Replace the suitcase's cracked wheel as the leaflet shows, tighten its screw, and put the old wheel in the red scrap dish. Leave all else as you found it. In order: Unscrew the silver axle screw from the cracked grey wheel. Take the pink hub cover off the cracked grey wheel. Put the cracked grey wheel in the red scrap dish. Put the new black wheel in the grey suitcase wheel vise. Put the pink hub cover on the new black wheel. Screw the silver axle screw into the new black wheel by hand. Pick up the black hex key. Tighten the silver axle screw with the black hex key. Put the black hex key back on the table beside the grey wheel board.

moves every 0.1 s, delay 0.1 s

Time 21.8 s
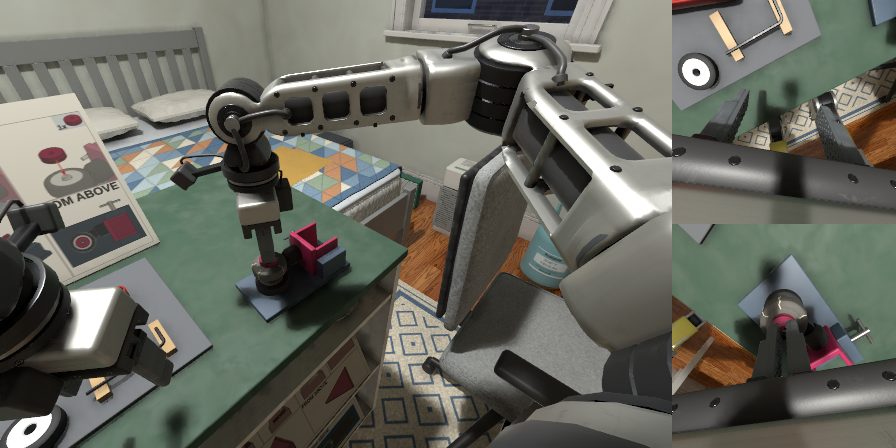C537 R473581334500600500470500595007e545518333 L449574283498598521599500512072e397497229

R500500500500477500500
R500500500500456500500
R500500500500446500500e500502500
R500500500500445500500
R500500499500445500500
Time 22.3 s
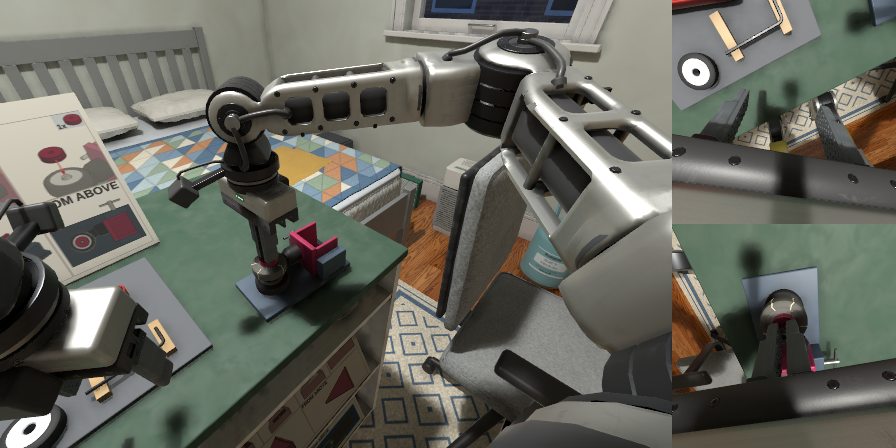C537 R473580334500600500413500550007e545519333 L449574283498598521599500512072e397497229

R500500499500444500500
R500500499500444500500
R500500499500444500500
R501500499500445499500e500500500
R501500499499445499500
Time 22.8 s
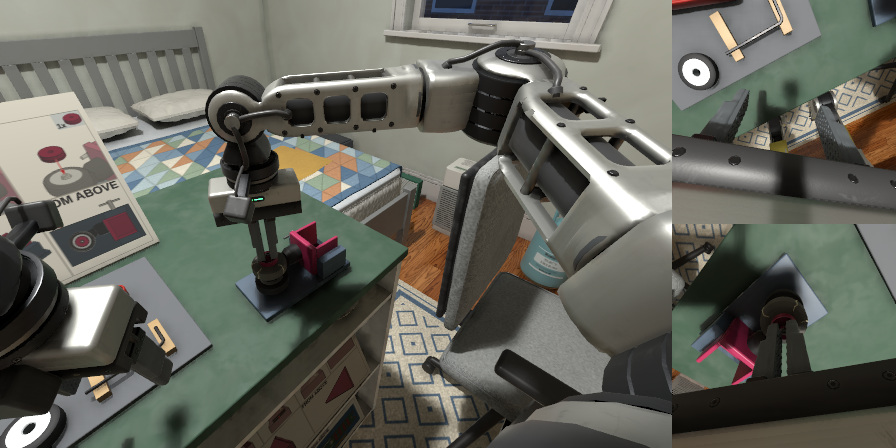C537 R473580334500600501418500442007e545521334 L449573283498598521599500512072e397497229

R501500499499444499500
R501500499500444500500
R501500500500445500500
R501500500500445499500
R501500500500444499500
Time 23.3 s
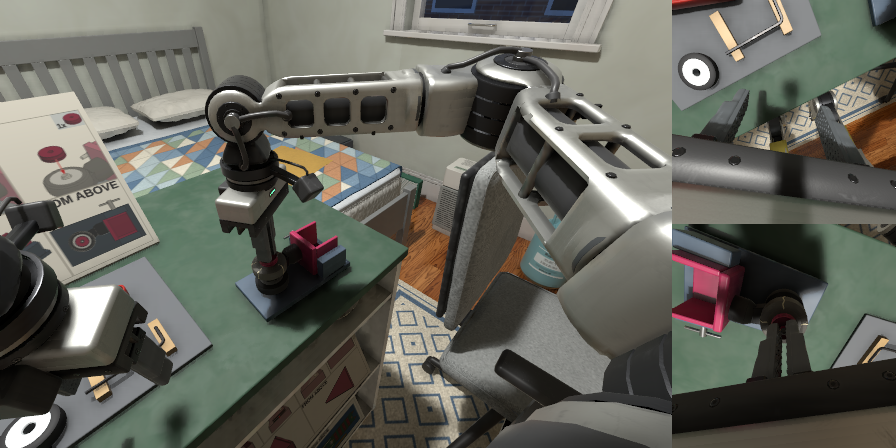C537 R473580334500600500498500400007e545524334 L449573283498598521599500512072e397497229

R501500500500444500500e500500500
R501500500499445500500
R501500500500445499500
R501500500500444499500
R501500501500444500500
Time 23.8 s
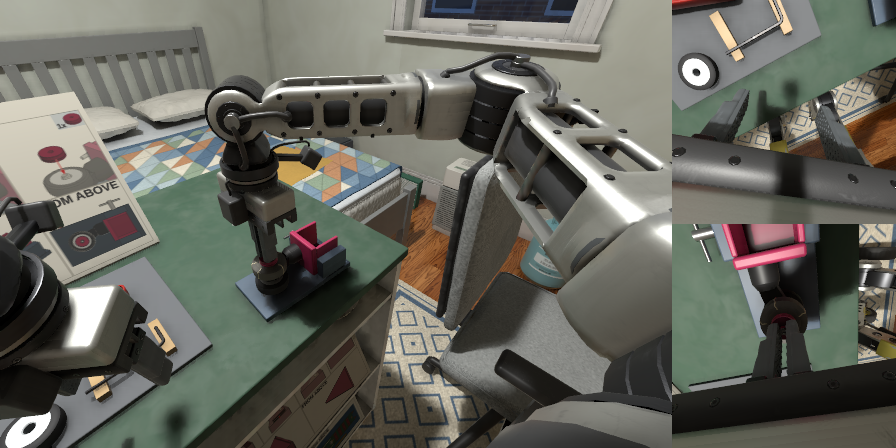C537 R473580333500600500590500457007e545525334 L449574283498598521599500512072e397497229

R501500501500445500500
R501500501500445500500
R501500501500445499500e499500500
R501500501500445499500
R500500501500444500500
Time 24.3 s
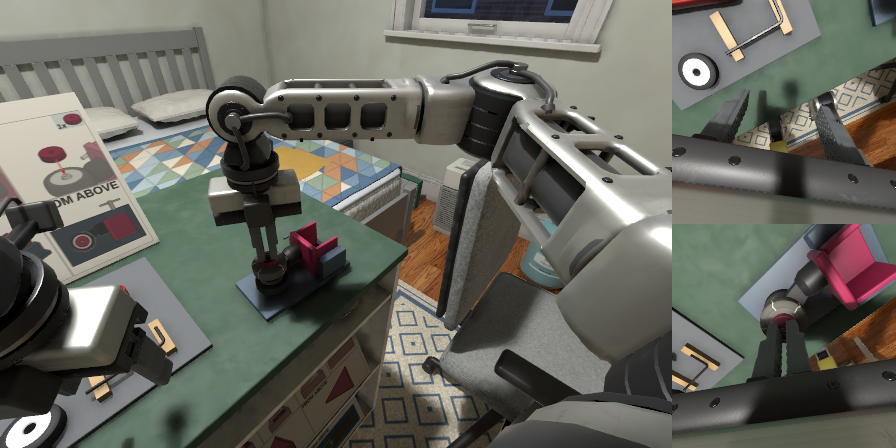C537 R473580333500600500583500555007e545527334 L449574283498598521599500512072e397497229

R500500501500444500500
R500501501500445500500
R500501500500449500514e500500500
R500501500500467500509
hold
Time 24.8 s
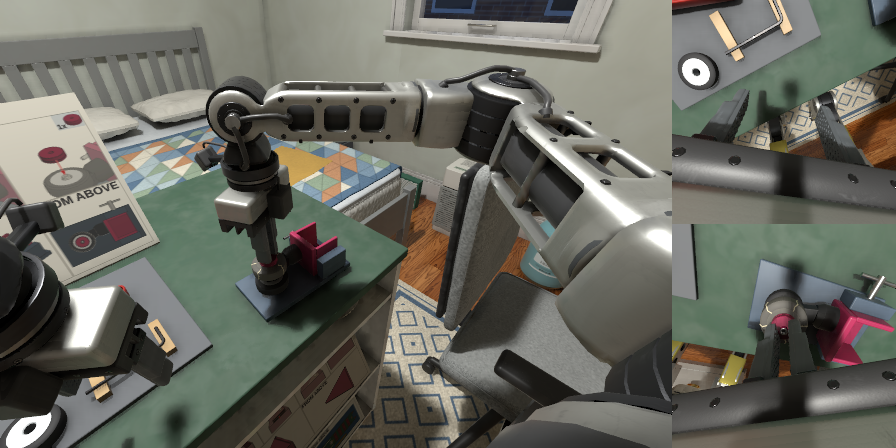C537 R473580333500600500519500598016e545528334 L449574283498598521599500512072e397497229

hold
R500499500501504500500
R500499500501523500500
R500500500500544500500
R500500500500553500500
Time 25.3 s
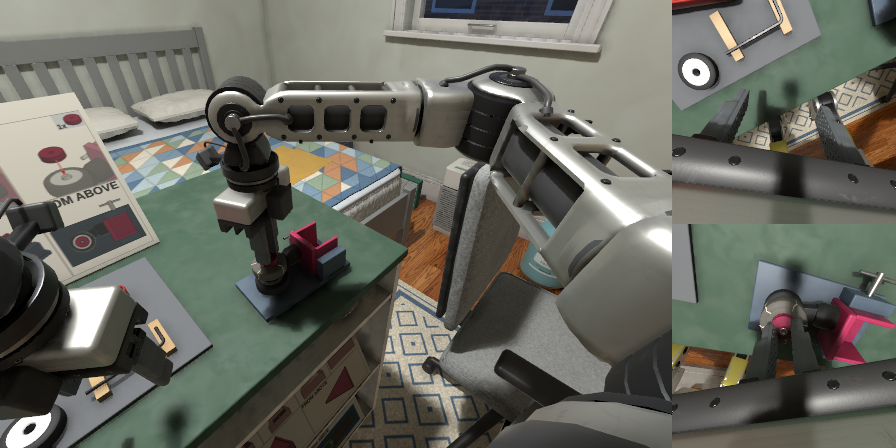C537 R473580334500600500549500587016e545527334 L449574283498598521599500512072e397497229

R500500500500555500500e500497500
R500500500500556500500
R500500500500556500500
R500501500500555500500e500495499
R500500500500555500500
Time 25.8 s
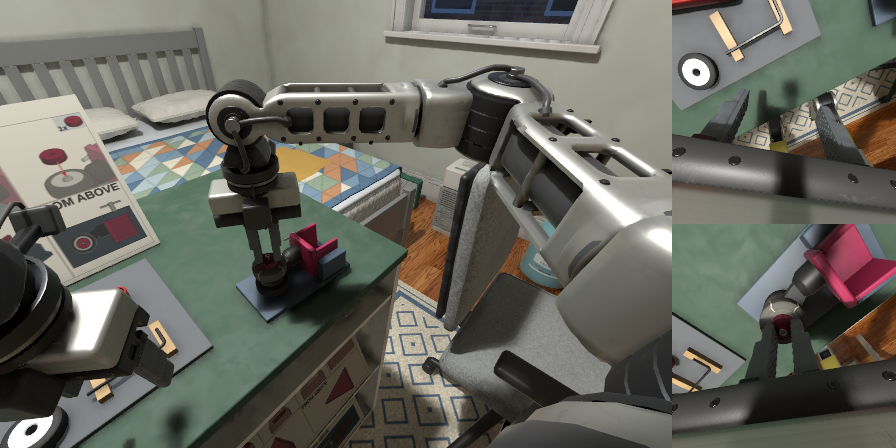C537 R473581333501600500600499503016e545526334 L449574283498598521599500512072e397497229

R500499500501555501500
R500499500501556500500
R500500500500556500500
R500500500500555500500
R500500500500555500500
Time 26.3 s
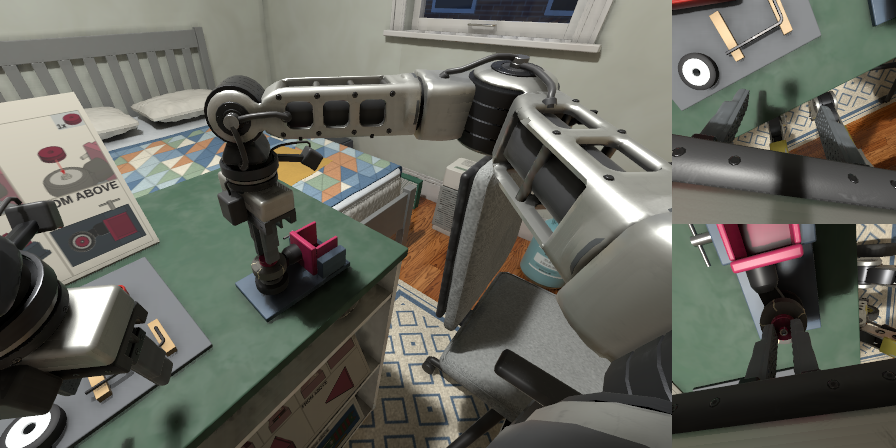C537 R473580334501600500545500410016e545525334 L449574283498598521599500512072e397497229

R500500500500556500500e500494499
R500501500500556500500
R500500500501555501500
R500500500501555500500
R500500500500556500500
